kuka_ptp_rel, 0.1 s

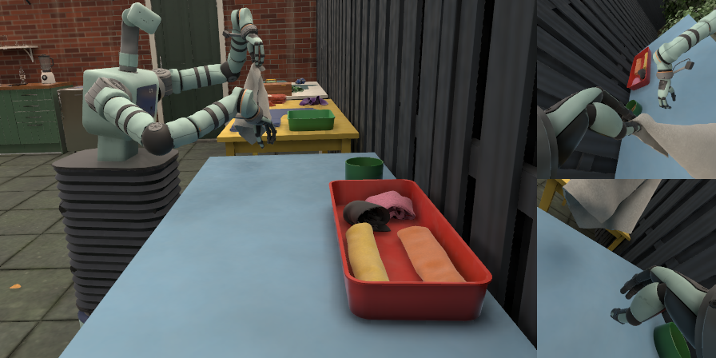R joints 61 50 -35 97 99 -73 8, 580 -113 123, 9 15 -98, 51 84 17, 29, tips 13 19 104, 18 60 106, 3 60 106. L joints 94 47 -28 94 118 -109 48, 537 67 381, 9 -11 -99, -62 77 -14, 0, tips 16 -29 105, 19 -42 106, 4 -41 105. Torso joints 189. Base. Camera 771 -1546 425, -12 95 -29, 99 12 -4

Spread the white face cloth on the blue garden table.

R: GRIP(28.8)
L: GRIP(0.0)
